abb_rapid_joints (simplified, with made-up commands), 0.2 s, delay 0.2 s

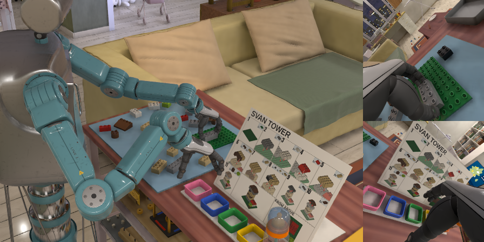R joints 26 51 -13 124 42 -87 33, 467 -322 989, 0 0 -100, 100 0 0, 96, tips 15 -12 123, 21 106 124, 4 106 125. L joints 53 1 -43 55 0 -71 57, 637 109 842, 0 0 -100, -94 -34 0, 58, tips 15 -11 124, 21 -83 125, 5 -84 125. Torso joints 338. Base. Camera 114 -1454 1852, 22 84 -50, 97 -25 1
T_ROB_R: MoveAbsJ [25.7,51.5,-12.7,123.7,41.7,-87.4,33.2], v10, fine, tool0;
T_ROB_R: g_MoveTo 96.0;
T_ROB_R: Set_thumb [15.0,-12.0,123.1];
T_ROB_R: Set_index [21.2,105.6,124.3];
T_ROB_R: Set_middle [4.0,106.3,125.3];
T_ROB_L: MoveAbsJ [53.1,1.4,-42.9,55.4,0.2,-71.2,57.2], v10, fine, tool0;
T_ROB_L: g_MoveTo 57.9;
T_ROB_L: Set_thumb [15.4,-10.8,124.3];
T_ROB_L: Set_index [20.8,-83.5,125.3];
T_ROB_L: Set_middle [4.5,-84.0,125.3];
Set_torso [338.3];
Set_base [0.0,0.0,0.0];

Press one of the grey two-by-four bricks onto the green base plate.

T_ROB_R: MoveAbsJ [26.0,51.3,-12.9,123.4,41.6,-87.4,33.1], v10, fine, tool0;
T_ROB_L: MoveAbsJ [53.0,0.7,-43.1,52.2,-0.3,-68.5,57.6], v80, fine, tool0;
T_ROB_L: g_MoveTo 42.6;
T_ROB_L: Set_thumb [17.0,-35.8,120.3];
T_ROB_L: Set_index [20.5,-68.4,123.3];
T_ROB_L: Set_middle [4.8,-75.3,124.1];
Set_base [-0.1,0.1,0.0];
